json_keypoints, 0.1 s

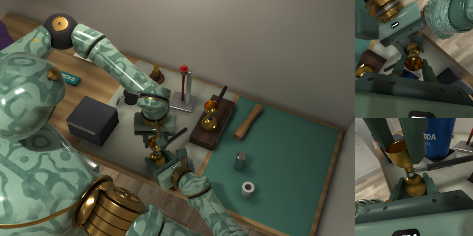R 401 -104 27, 28 89 -35, 95 -30 0, 47. L 400 -107 104, 0 -1 -100, -55 83 0, 41. Base. Camera -157 -532 1188, 50 32 -81, 56 -83 2
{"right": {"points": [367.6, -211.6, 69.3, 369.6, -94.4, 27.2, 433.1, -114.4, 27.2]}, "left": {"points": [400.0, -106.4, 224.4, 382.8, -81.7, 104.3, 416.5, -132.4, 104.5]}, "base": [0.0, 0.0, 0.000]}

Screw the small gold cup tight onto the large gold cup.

{"right": {"points": [367.2, -211.2, 68.8, 373.6, -95.5, 26.4, 427.9, -112.5, 26.6]}, "left": {"points": [399.8, -106.0, 225.9, 396.7, -79.8, 105.6, 403.3, -134.5, 106.2]}}
